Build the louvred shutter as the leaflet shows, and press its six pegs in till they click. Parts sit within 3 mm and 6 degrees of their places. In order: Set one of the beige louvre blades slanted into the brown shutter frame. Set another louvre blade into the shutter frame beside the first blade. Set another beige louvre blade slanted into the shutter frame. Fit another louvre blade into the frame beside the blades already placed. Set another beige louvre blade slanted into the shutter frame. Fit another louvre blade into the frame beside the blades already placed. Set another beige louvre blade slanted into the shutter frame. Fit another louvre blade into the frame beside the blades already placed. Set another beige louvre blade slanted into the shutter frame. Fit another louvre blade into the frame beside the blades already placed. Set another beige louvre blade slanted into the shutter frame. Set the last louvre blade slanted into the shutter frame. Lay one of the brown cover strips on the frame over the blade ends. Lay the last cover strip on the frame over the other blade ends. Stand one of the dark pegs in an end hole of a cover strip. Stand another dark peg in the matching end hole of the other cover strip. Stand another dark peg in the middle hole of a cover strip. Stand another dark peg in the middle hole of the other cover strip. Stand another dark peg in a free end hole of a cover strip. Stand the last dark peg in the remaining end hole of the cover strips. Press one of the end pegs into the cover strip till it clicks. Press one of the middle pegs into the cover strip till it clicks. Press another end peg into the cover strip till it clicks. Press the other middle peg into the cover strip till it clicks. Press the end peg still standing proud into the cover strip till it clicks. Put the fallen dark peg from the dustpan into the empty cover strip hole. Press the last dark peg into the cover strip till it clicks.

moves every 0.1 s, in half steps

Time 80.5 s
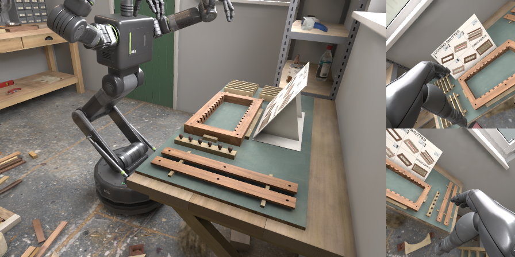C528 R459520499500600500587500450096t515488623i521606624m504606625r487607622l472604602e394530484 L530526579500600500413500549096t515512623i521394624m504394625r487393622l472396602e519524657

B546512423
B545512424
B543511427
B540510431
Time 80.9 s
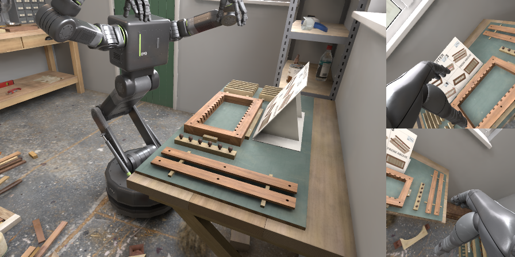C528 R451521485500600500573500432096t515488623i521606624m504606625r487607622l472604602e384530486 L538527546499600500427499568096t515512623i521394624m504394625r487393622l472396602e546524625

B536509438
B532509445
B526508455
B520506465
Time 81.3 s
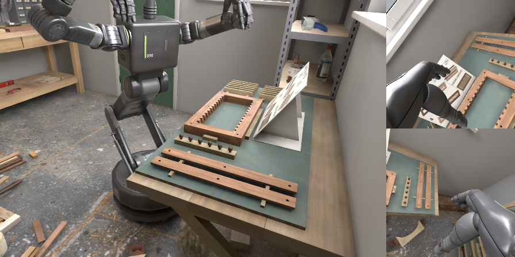C528 R443521476500600500561500421096t515488623i521606624m504606625r487607622l472604602e376530488 L539527523499600500438500579096t515512623i521394624m504394625r487393622l472396602e559524598

B515505474
B508503486
hold
hold
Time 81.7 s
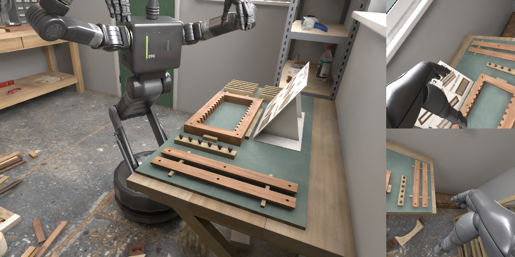C528 R441521475500600500559500419096t515488623i521606624m504606625r487607622l472604602e374530489 L538526518500600500441500581096t515512623i521394624m504394625r487393622l472396602e563524589

B500500500
Lr500501500
Li501500500m501500500r500518501l500505503
Li502500500r500547490l503533506
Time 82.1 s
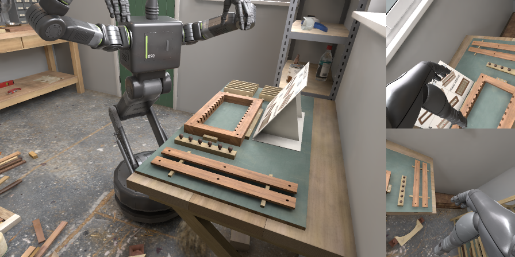C528 R441521475500600500559500419096t515488623i521606624m504606625r487607622l472604602e374530489 L538527518500600500441500581096t515512623i522395624m504394625r487405623l472399604e563524589

Li502500500m502500500r502562461l507560489
Lr503544450l507557460
Lr502518458l502529455
Ll501505470
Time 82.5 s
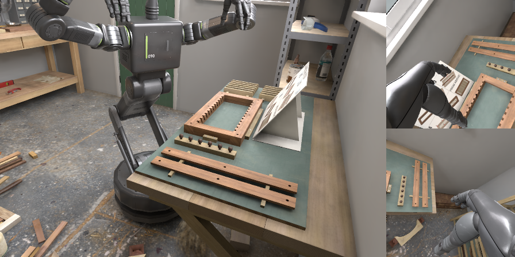C528 R440521475500600500559500419096t515488623i521606624m504606625r487607622l472604602e374530489 L538526518500600500441500581096t515512623i523394624m506394625r490460570l478462566e563524589

Lr500500494
R502500501 L504502506t500498501i501505501m500502500r500500497l501500496
R508522488500504500500e488506504 L521520524500508500500t500493501i501511501m500508500e524514534
R519548470500510500500e476508509 L545542547498518499500t500489501i500514501m500512500e547540567
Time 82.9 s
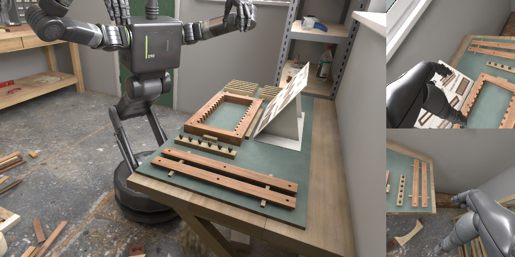C528 R441523473500600500558500418096t515488623i521606624m504606625r487607622l472604602e373530489 L540528519500600500443500582096t515509624i524400625m506397625r490460566l479461560e564525592

R528566461500514500500e477514507 L561558563497524501500t500487501i500512500m500512500e557562587
R531576454500514500500e487522500 L567564570496526501500t500488500i500511500m500512500e551572598
R532582450500514500500 L567566570496526501500t500488500i500511500m500512500e542572605
R529582447498516499500 L566564567498526499500t500488500i500512500m500512500
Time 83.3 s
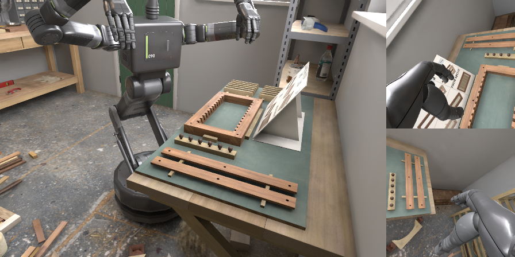C528 R448540462500600500548501412096t515488623i521606624m504606625r487607622l472604602e370534489 L554543534499600497460502592060t515492624i524418626m506415625r490460566l479461560e575539612

R529580447498516499500 L566564567498526499500t500488500i500512500m500512500
R528580448498516499500 L566564567498526499500t500489500i500512500m500512500
R530580449500516500500 L567564570498526499500t500490500i500506500m500511500
R530580449500516500500 L565564569497526501500t500492500i500504500m500505500
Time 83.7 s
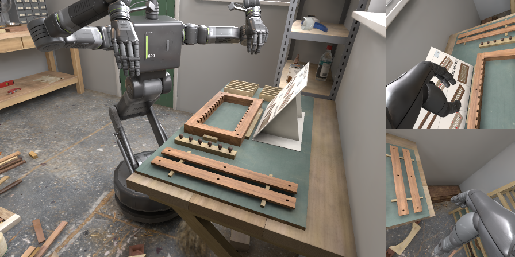C528 R454557451499600501538501407096t515488623i521606624m504606625r487607622l472604602e373540487 L568557548499600496478504598034t515479625i524430626m506429625r490460566l479461560e577551635

R528580448498514499500 L566566567496526501500t500497500m500504500
R528580448499514497500 L566564567496524499500t500501500m500501500
R528580448499516497500 L566564567496524499500t500495499i500504499m500504499l500499499
R528580448500516500500 L564564567498526499500t500498500i500500499m500501500
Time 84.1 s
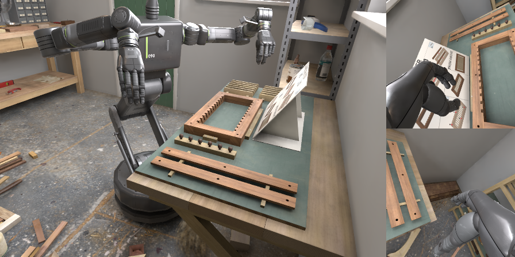C528 R460575440500600500527500404096t515488623i521606624m504606625r487607622l472604602e378546484 L582571561498600493496506600027t515475624i524433625m506432625r490460566l479461559e572555656

R525574452500514500500 L564564565498526499500i500499500
R523566457498512499500 L566564565498526499500
R514540473498508499500 L566566567496526499500
R503512491 L564564567496526499500l500501501
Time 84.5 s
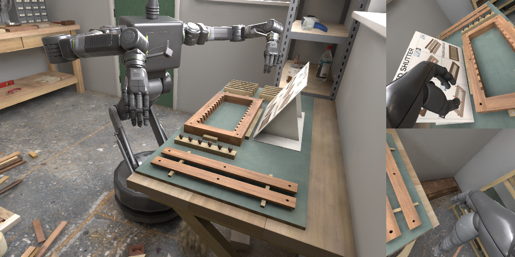C528 R465586432500600500520500402096t515488623i521606624m504606625r487607622l472604602e385550482 L596585575497600492514509599028t515475625i524431625m506432625r490460566l479460559e567554667

L566564567496528499500
L564564567499528497500
L561570561499526497500
L557576556498522499500
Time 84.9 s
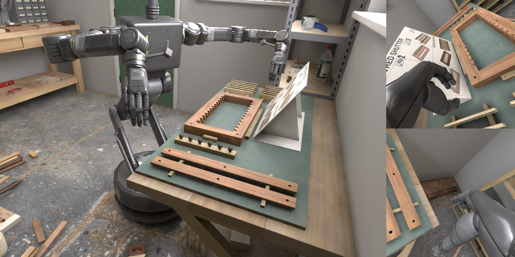C528 R465586433500600500520500402096t515488623i521606624m504606625r487607622l472604602e385550482 L610599588496599490532510594028t515475625i524431625m506432625r490460566l478461560e567555667

L543584542498518499500
L526588528499512497500
L510576514501506498500
L502552505e503506492
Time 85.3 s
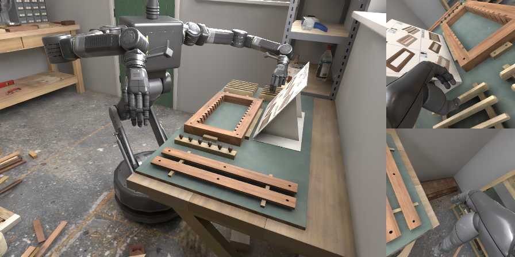C528 R465586433500600500521500402096t515488623i521606624m504606625r487607622l472604602e385550482 L615616593495599490539511591028t515475625i524431625m506432625r490460566l478461560e569560663

L497526501
L497506501
hold
hold
hold
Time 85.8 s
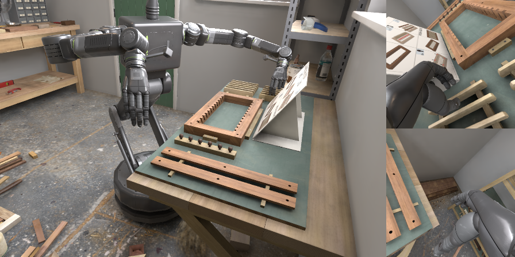C528 R465586433500600500521500402096t515488623i521606624m504606625r487607622l472604602e385550482 L615618593495599490539511591028t515475625i524431625m506432625r490460566l478461560e569560663

hold
hold
R496498501 L496494499
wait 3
L497512501t500497500i500502500m500502500
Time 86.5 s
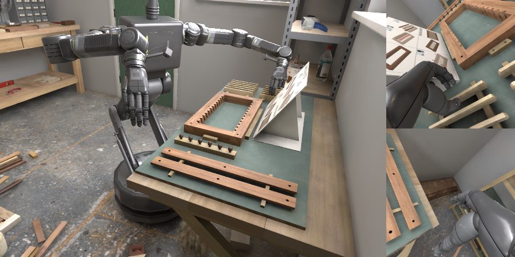C528 R464586433500600500521500402096t515488623i521606624m504606625r487607622l472604602e385550482 L615618593495599490539511591028t515475625i524431625m506432625r490460566l478461560e569560663

L499528502t500494500i500505500m500505500
L500538500500502500500i500505500
L501532498t500495500i500505500m500505500
L498520499t500495500i500505500m500505500
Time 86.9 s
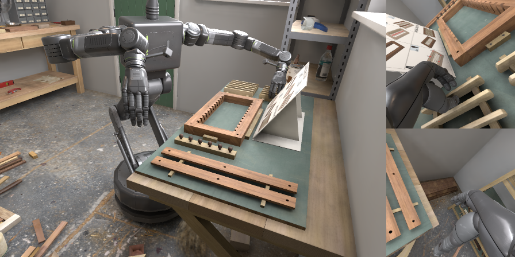C528 R464586433500600500521500402096t515488623i521606624m504606625r487607622l472604602e385550482 L615625593495599490540511591017t515469625i524437625m506437625r490460566l478461560e570562661

Lt500495500i500505500m500505500
Lt500495500i500506500m500505500
Lt500495500i500506500m500505500
Lt500495500i500506500m500505500
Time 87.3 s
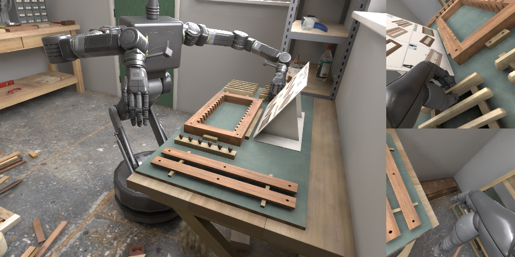C528 R464586433500600500521500402096t515488623i521606624m504606625r487607622l472604602e385550482 L615626593495599490540511591005t515464625i524443626m506443626r490460566l478461560e570563661

Lt500500499m500501500
Lt501482493i498508497m500507496r500499499l501499498
Lt504466483i496515492m499514491r500500497
Lt506456473i495521488m498520487l501500497
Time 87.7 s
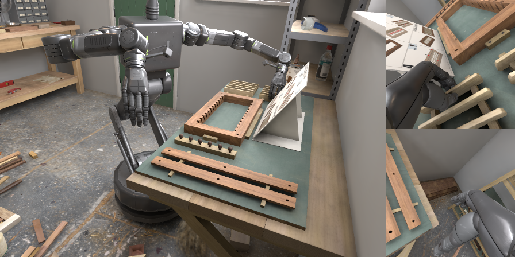C528 R464586433500600500521500402096t515488623i521606624m504606625r487607622l472604602e385550482 L615626593495599490540511591001t515462624i524446626m506446625r490460565l479461559e570563661

L498494499t506458474r500500497l501500497
L498474499r500500497
L494450500501500498500t507459475r500500497l501500498
L480428504503500497500r500500497l500500498
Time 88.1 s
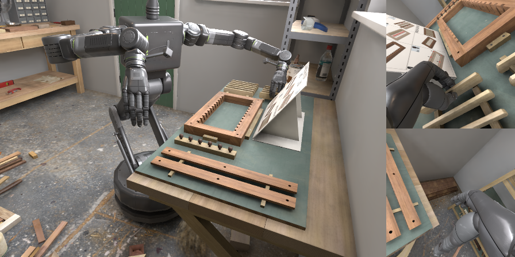C528 R464586433500600500521500402096t515488623i521606624m504606625r487607622l472604602e385550482 L615622593496599490540510591000t515461624i522445625m507446625r490460561l479461555e569561662

L459424509506500496500
L432442514511500493500r500499497l500500498
L407470517518500491500
L394488508521502488500l500499498
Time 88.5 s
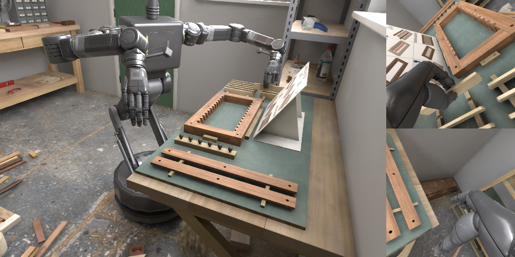C528 R464586433500600500521500402096t515488623i521606624m504606625r487607622l472604602e385550482 L603611596501600499540501592000t515461624i522445625m507446625r490460558l479461553e564552673

L393494492524502487500
L393496472525502488500r499499499
L400498453525502488500
L410500435526502486500r500499499l500499499
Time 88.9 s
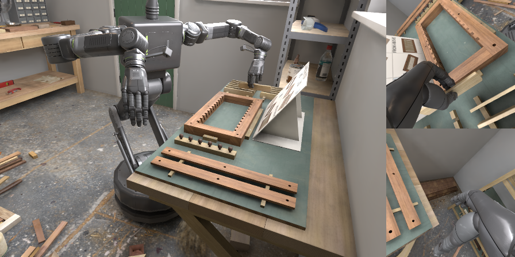C528 R464586433500600500520500402096t515488623i521606624m504606625r487607622l472604602e385550482 L582610592511598516541481589000t515461624i522445625m507446625r490459557l478460552e562549675

L418500425526502486500
L424500421524500485500
L424500421524500485500t506460476r500498499e548566379
L424502421524500485500e540560359
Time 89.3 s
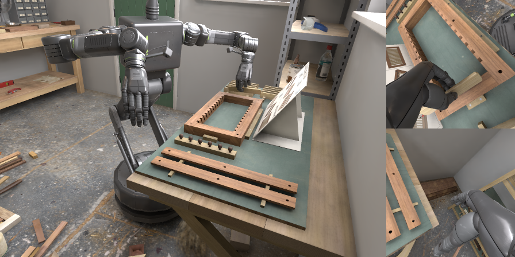C528 R464586432500600500521500402096t515488623i521606624m504606625r487607622l472604602e385550482 L566611576521592533538461584000t515461624i522445625m507446625r490458556l478459551e572563656

L430506427524500485500e528548357
L454518456518500489500
L479524486510502495500
L494520504
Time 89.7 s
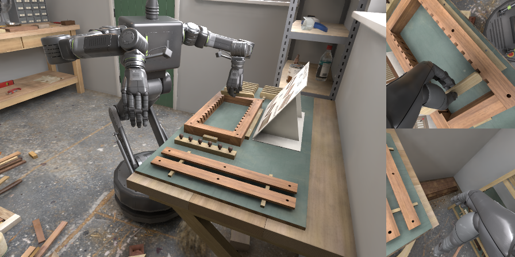C528 R464586432500600500521500402096t515488623i521606624m504606625r487607622l472604602e384550482 L556614566528585545535447577000t515461624i522445625m507446625r490457555l478459551e575571635

L498508506500500500500
hold
hold
hold
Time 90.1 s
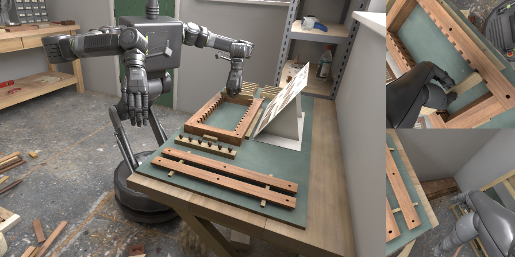C528 R464586432500600500520500402096t515488623i521606624m504606625r487607622l472604602e384550482 L556615567528584546535447577000t515461624i522445625m507446625r490457555l478459551e575571636

hold
hold
L501498504
hold
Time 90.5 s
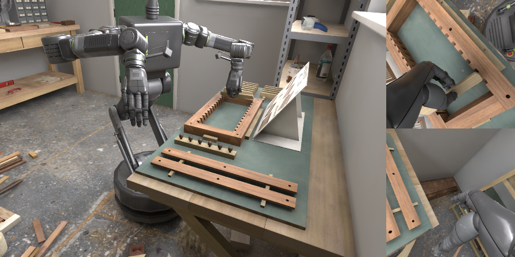C528 R464586432500600500521500402096t515488623i521606624m504606625r487607622l472604602e384550482 L556615567528584545535447577000t515461624i522445625m507446625r490457555l478459551e575571636

hold
hold
L499500502497500501500
L501500504495502502500
L501500504494502504500
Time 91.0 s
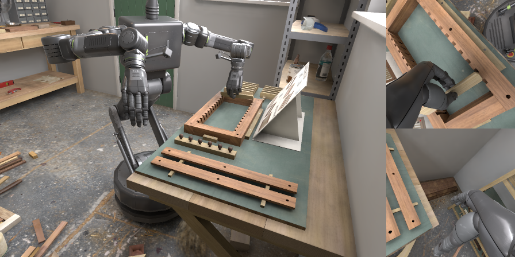C528 R464586432500600500521500402096t515488623i521606624m504606625r487607622l472604602e384550482 L556615567528586544536448578000t515461624i522445625m507446625r490457555l478459551e575571637

L502500507494502506500
L502502505494502506500
L502502505494502504500
L502506507
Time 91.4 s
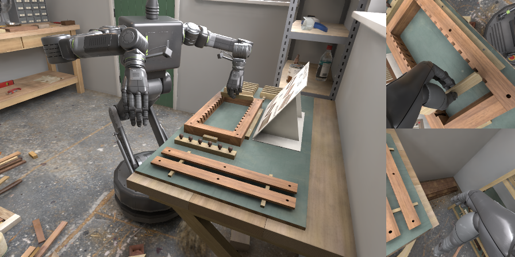C528 R464586432500600500521500402096t515488623i521606624m504606625r487607622l472604602e384550482 L557616568525588540539453579000t515461624i522445625m507446625r490457555l478459551e574570641

L502512511
L502516513
L504516514
L501512511499500502500
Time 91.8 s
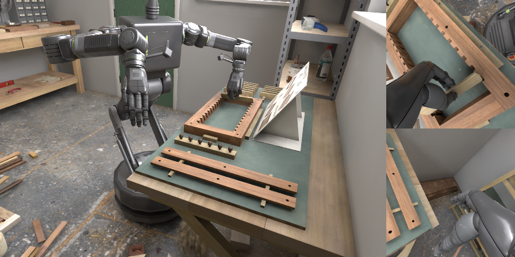C528 R464586432500600500520500402096t515488623i521606624m504606625r487607622l472604602e384550482 L557619570525588540539453579000t515461624i522445625m507446625r490457555l478459551e574570644

L499508508501498504500
L500506506502496505500
L502506507502494507500
L503512510502494507500
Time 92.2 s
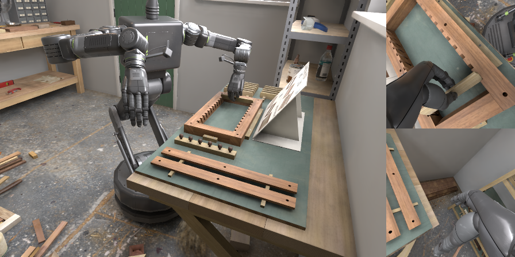C528 R464586432500600500520500402096t515488623i521606624m504606625r487607622l472604602e384550482 L558621571520589541539454580000t515461624i522445625m507446625r490457555l478459551e574570646

L506516515502496505500t505460476m498521487
L507520517
L506520515
L503514510m499520488
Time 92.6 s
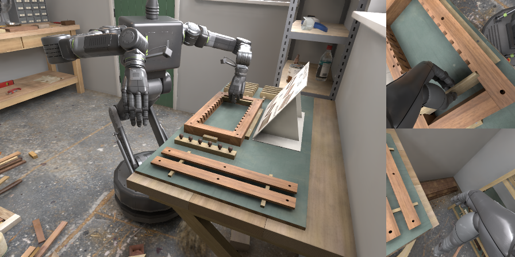C528 R464586432500600500521500402096t515488623i521606624m504606625r487607622l472604602e384550482 L559625574517589542539454580000t515461624i522445625m505446625r490457555l478459551e573570648

hold
L499498502
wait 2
Lt502478491i499511496m499511495
Lt501500500i500501500m500501500
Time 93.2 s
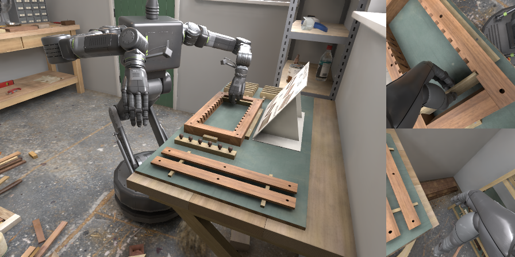C528 R464586432500600500520500402096t515488623i521606624m504606625r487607622l472604602e385550482 L559626575518589542539454580000t515461624i522445625m506446625r490457555l478459551e573570649

Lt500501500i500499500m500499500
Lt500501500i499499500m501499500
Lt500501499i499498499m500498499
Lt500502499i499498499m500498499
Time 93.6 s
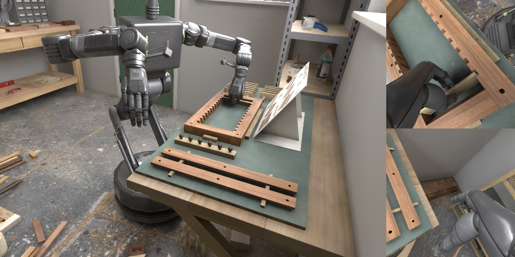C528 R464586432500600500521500402096t515488623i521606624m504606625r487607622l472604602e385550482 L559626575518589542539454580005t515464624i522443626m506444625r490457555l478459551e573570649

Lt500508500i500491500m500491500r500502504l500500502
Lt500511500i501489500m500489500l500501503
Lt500509501i502492501r500502507l501502506
Li502496500m500496500r500500504
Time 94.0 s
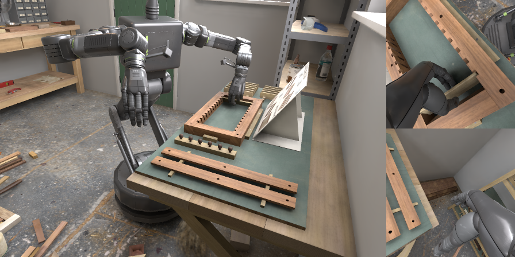C528 R464586432500600500520500402096t515488623i521606624m504606625r487607622l472604602e385550482 L559626575518589542539454580026t515474624i522433625m506433625r490459560l478460554e573570649

Li501499500r500500502l500500503
Lr500500502l500500502
hold
hold
L497486497r500500502l500500501
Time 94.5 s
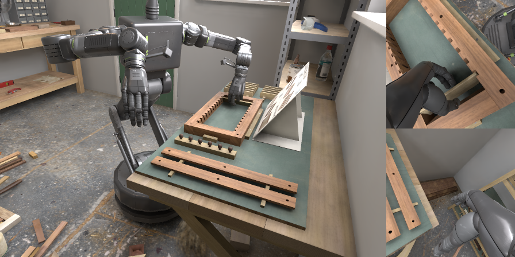C528 R464586432500600500521500402096t515488623i521606624m504606625r487607622l472604602e385550482 L559626575518589542539454580028t515475624i523432625m506432625r490459564l478461558e573570649

L494466487
L512450489497498501500
L545448505492498504500r500501501l501500501
L578460525485498506500
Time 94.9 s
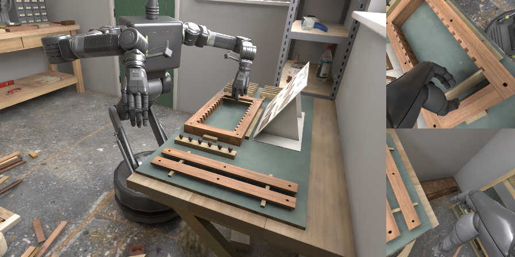C528 R464586432500600500521500402096t515488623i521606624m504606625r487607622l472604602e385550482 L565617574516591539539458582028t515475624i523432625m506432625r490460566l479461559e573568649

L596478542483498505500
L601490550483498505500
L601494550485500506500
L602494548485500506500
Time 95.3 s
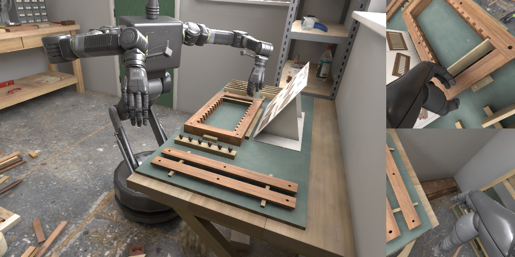C528 R464586433500600500520500402096t515488623i521606624m504606625r487607622l472604602e385550482 L586615583511595529540469586028t515475624i523432625m506432625r491460566l479461560e570561661

L604494549483498505500
L603494551483498505500
L601492550483500505500
L601496550483500505500
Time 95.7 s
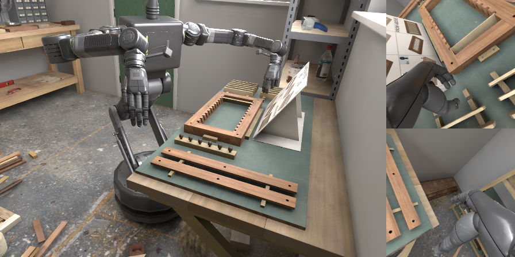C528 R464586433500600500521500402096t515488623i521606624m504606625r487607622l472604602e385550482 L608614593507598517540482590028t515475624i523432625m506432625r491460566l479461560e568559664

L600498547483498505500
L580510538488498504500
L547526525
L519528511498500499500
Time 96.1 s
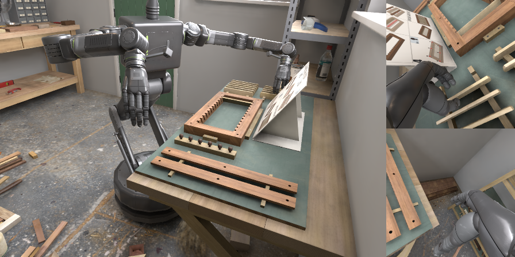C528 R464586433500600500521500402096t515488623i521606624m504606625r487607622l472604602e385550482 L622618599503599510539490591028t515475624i523432625m506432625r491460566l479461560e570563659

L503514503
hold
hold
L497498501
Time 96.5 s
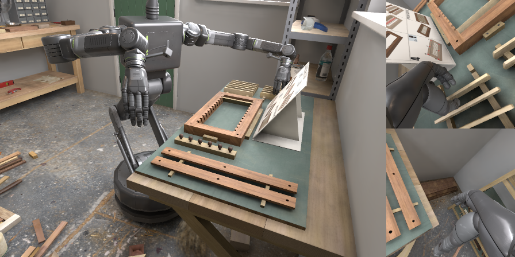C528 R464586433500600500521500402096t515488623i521606624m504606625r487607622l472604602e384550482 L622619599504599509539490591028t515475624i523432625m506432625r491460566l479461560e570564659

L497500501t500497500i500502500m500502500
L497510501t500494500i500505500m500504500
L497520501e503498497
L496526501t500495500i500505500m500504500
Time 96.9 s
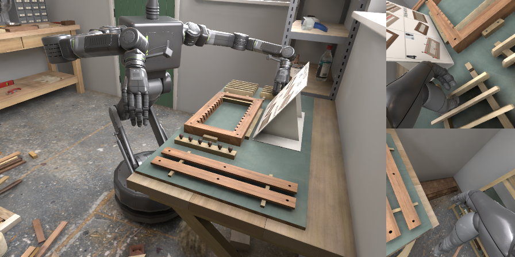C528 R464586433500600500520500402096t515488623i521606624m504606625r487607622l472604602e385550482 L622623599504599510539490591019t515470624i523436625m506436625r491460566l479461560e570564658

L497524501t500496500i500505500m500504500
L497516501t500496500i500505500m500504500
Lt500495500i500505500m500504500
Lt500495500i500505500m500504500
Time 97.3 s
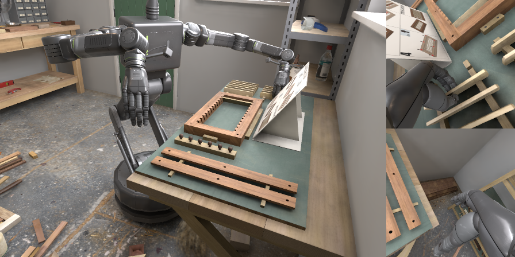C528 R464586433500600500521500402096t515488623i521606624m504606625r487607622l472604602e385550482 L622626599504599510539490591008t515465625i524442625m506441625r491460566l479461560e571565658

Lt500495500i500505500m500504500
Lt500495500i500506500m500504500
Lt500500499i500500499m500504500
Lt500498499i500502499m501500500
